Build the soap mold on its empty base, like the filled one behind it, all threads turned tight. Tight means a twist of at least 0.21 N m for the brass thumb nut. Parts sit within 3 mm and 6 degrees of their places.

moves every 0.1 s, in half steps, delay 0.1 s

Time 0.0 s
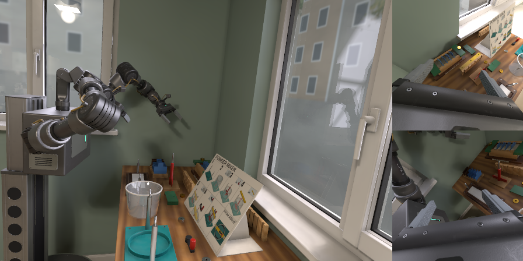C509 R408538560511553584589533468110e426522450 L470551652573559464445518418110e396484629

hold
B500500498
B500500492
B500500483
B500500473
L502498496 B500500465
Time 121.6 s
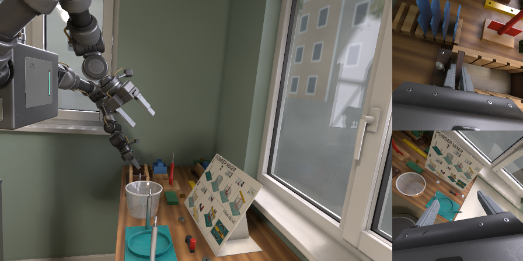C509 R458527463566570527573450453090e424439398 L423625626558580517527500404011e351518639

hold
L500500500
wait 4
L500500500500500500510
hold
hold
hold
L495494498
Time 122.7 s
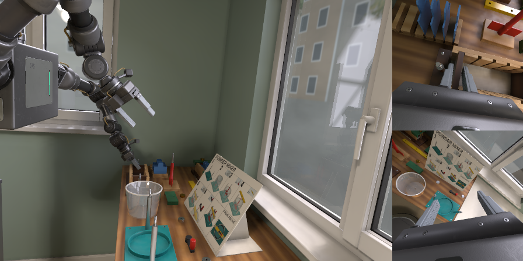C509 R458527463566570527573450453090e424439398 L423625626558580516527500404021e351518639

L483482495
L475464493
L473446492
L496436500498500504495
L533436514498500510500
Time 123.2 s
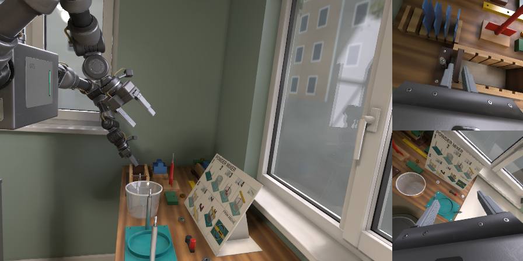C509 R458527463566570527573450453090e424439398 L418616625558580516527500404021e343511642

L571454531495500515500
L596486546495500522500
L603508549493498525500e612498474
L597512547494498524500e615500467
L577510538495500517500e598502466
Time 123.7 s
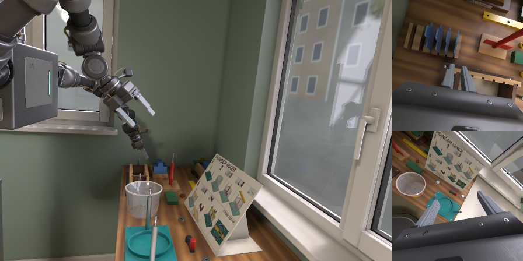C509 R459527463566570527573450453090e424439398 L438610634544589513527500404016e363508637

L552506527498500510500e564506473
L530502515500500504500
L514502508501500503500
L507502503
hold
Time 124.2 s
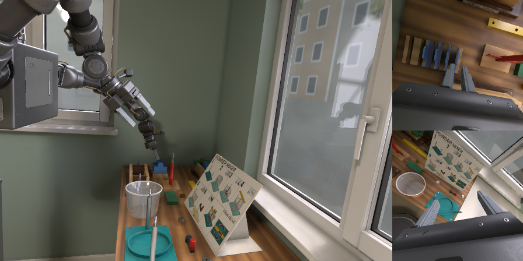C509 R458527463566570527573450453090e424439398 L448612639537592511527500404016e373510633

hold
hold
hold
hold
L509518504
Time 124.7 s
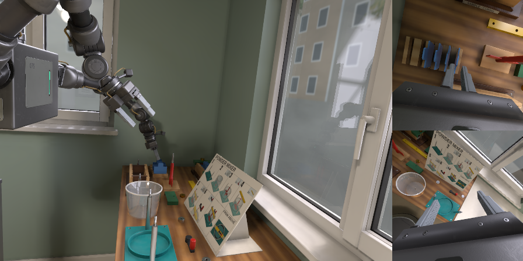C509 R458527463566570527573450453090e424439398 L449612639538592511527501404016e373510633

L520538509
L523546508
L519542506500498500500
L514532504
L508520501
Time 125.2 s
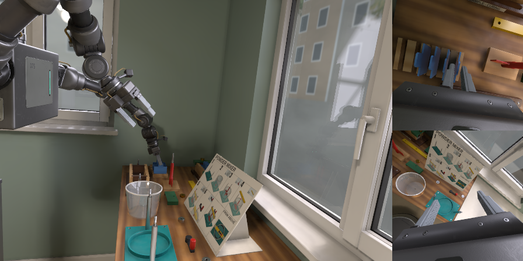C509 R459527463566571527573450453090e424439398 L454622641537592511528500404016e380517628

L502510501
hold
hold
L500500500500500500484
hold
L500498500
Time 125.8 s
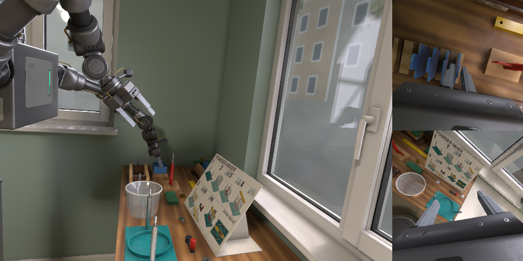C509 R458527463566570527573450453090e424439398 L454623641537592511528500404007e380518627

hold
hold
hold
L500482500
L500464500
L498442499
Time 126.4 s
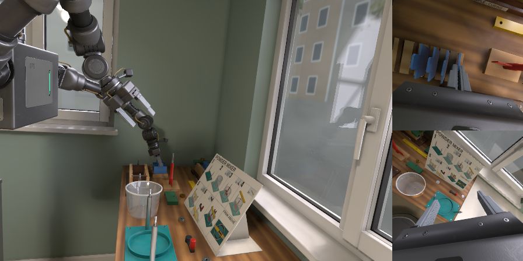C509 R459527463566570527573450453090e424439398 L454621641538592511528500404003e379516628

L497430492
L490414478
L483406460
L472416433e466448522
L463442410e473460517
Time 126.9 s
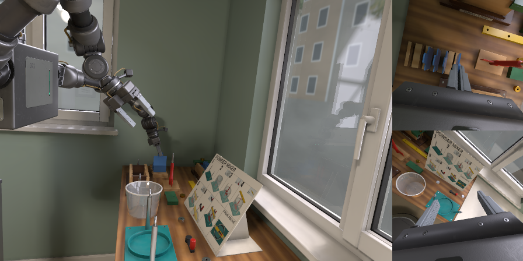C509 R458527463566570527573450453090e424439398 L451600635538592512528500404003e371503634

L455470393497502501500
L453490388
L451510387
L452520390
L456526400
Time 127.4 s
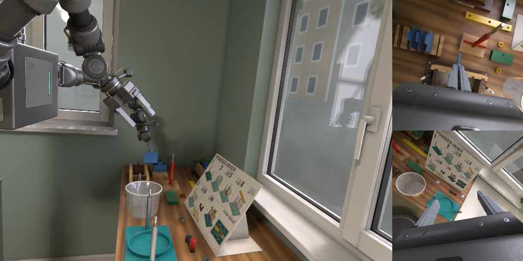C509 R458527463566570527573450453090e424439398 L439596608538592511528500404003e371502635

L463524414e537516479
L473520436e535510480
L482514457
L490510478
L496506489
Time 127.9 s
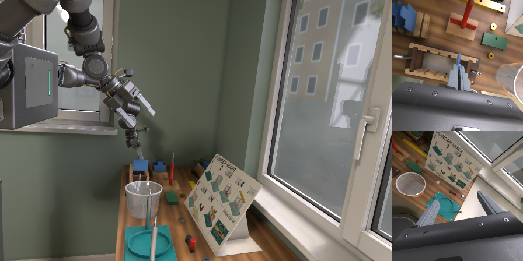C509 R458527463566570527573450453090e424439398 L432601591538592510527500404003e378505631

hold
hold
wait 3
L498502499
L498504499
L500506500
